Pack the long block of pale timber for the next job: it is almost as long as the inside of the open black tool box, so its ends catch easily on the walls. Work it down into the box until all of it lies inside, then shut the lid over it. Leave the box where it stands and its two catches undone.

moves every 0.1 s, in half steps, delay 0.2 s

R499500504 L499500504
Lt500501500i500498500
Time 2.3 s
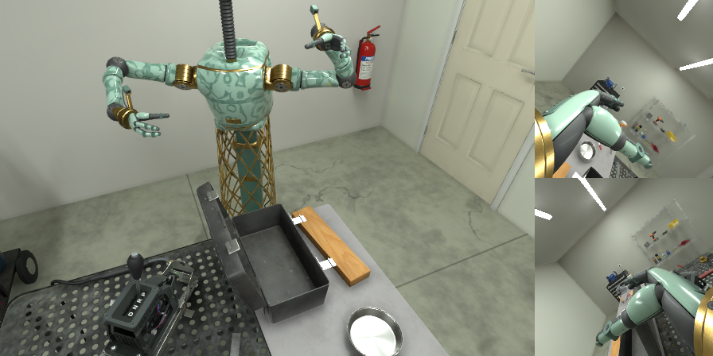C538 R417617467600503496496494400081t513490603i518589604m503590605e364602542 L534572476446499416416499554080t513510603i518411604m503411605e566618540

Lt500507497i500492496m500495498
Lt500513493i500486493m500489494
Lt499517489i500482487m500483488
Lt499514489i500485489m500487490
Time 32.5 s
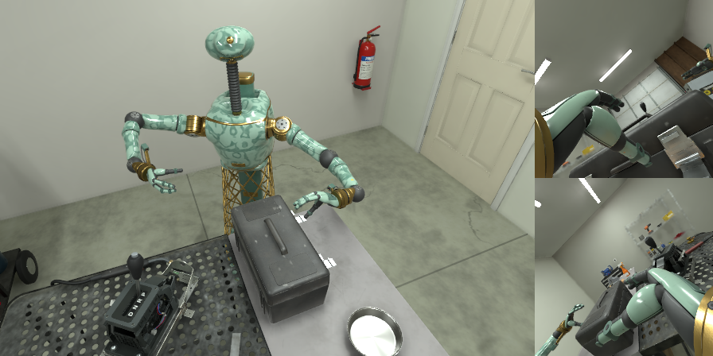C538 R417669467600503496496494400081t513490603i518589604m503590605e364654543 L520684441417547470538587533080t513509604i518412604m504412606e551686511

L507492511
hold
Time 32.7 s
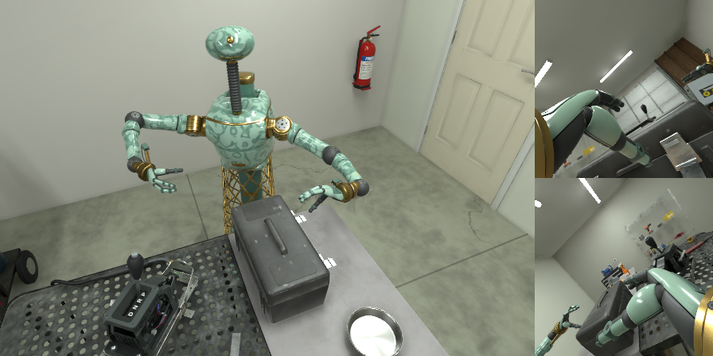C538 R417669467600503496496494400081t513490603i518589604m503590605e364654543 L524681444417547470538587533080t513509604i518412604m504412606e554684514

hold
hold
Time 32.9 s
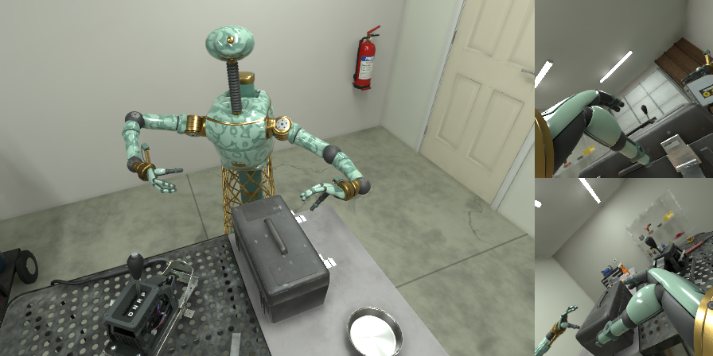C538 R417669467600503496496494400081t513490603i518589604m503590605e364654543 L524681445417547470538587533080t513509604i518412604m504412606e555683514

hold
hold
L496498503
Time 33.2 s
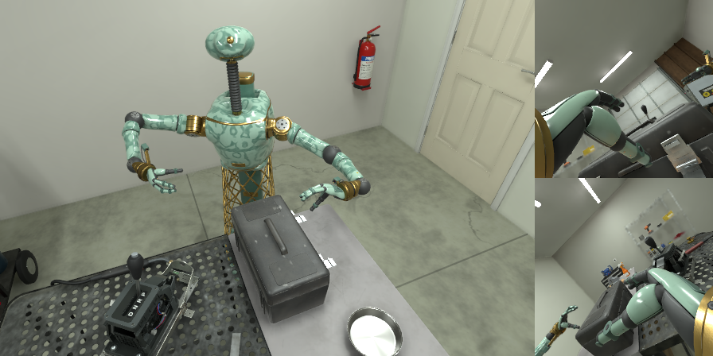C538 R417669467600503496496494400081t513490603i518589604m503590605e364654543 L524681445417547470538587533080t513509604i518412604m504412606e555684514

L494498503
hold
hold
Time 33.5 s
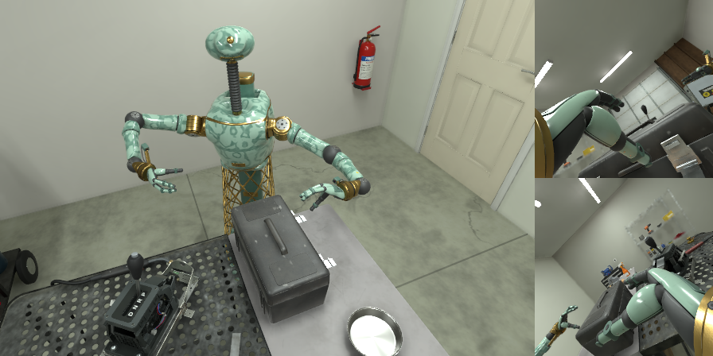C538 R417669467600503496496494400081t513490603i518589604m503590605e364654543 L524680445417547470538587533080t513509604i518412604m504412606e555684514

hold
hold
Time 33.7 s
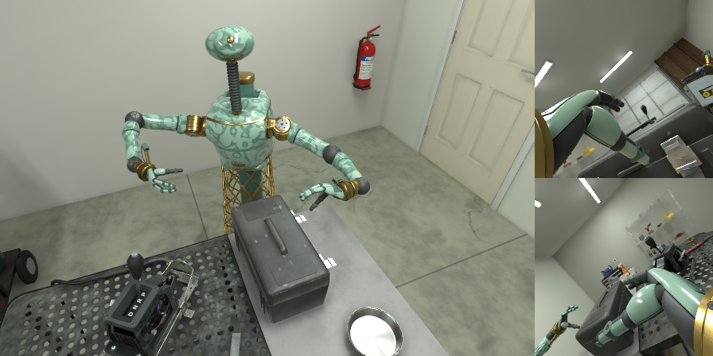C538 R417669467600503496496494400081t513490603i518589604m503590605e364654543 L524680445417547470538587533080t513509604i518412604m504412606e555684515

hold
hold
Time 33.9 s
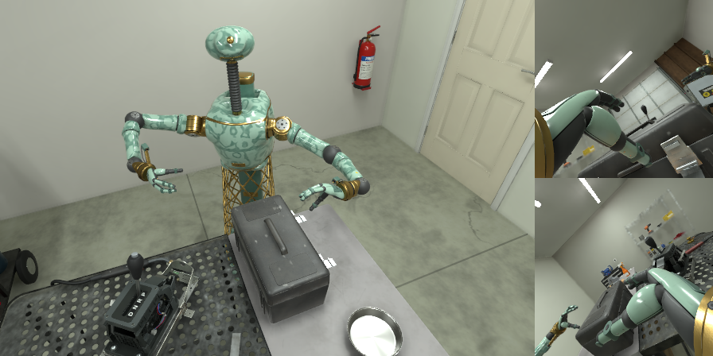C538 R417669467600503496496494400081t513490603i518589604m503590605e364654543 L524680445417547470538587533080t513509604i518412604m504412606e555684515

hold
hold
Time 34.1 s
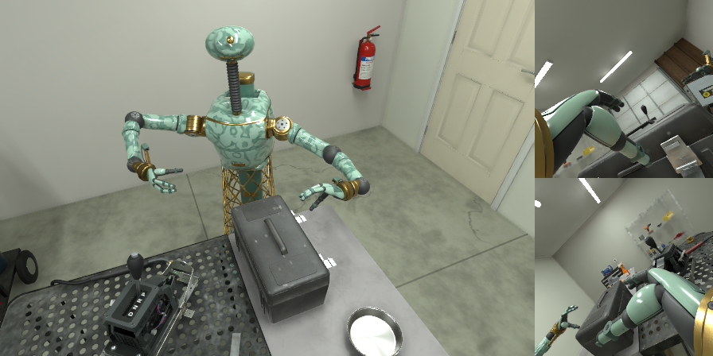C538 R417669467600503496496494400081t513490603i518589604m503590605e364654543 L524680445417547470538587533080t513509604i518412604m504412606e555684515

hold
hold
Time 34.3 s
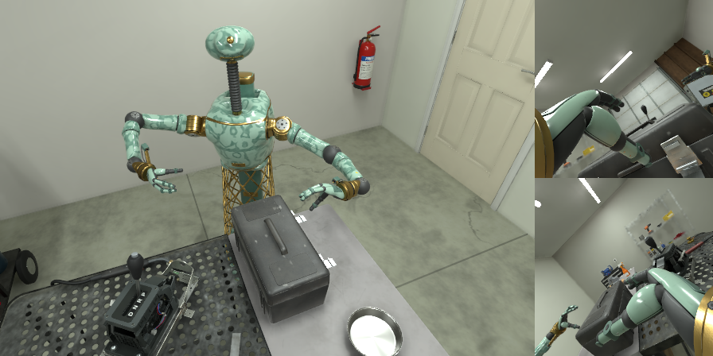C538 R417669467600503496496494400081t513490603i518589604m503590605e364654543 L524680445417547470538587533080t513509604i518412604m504412606e555684515

done
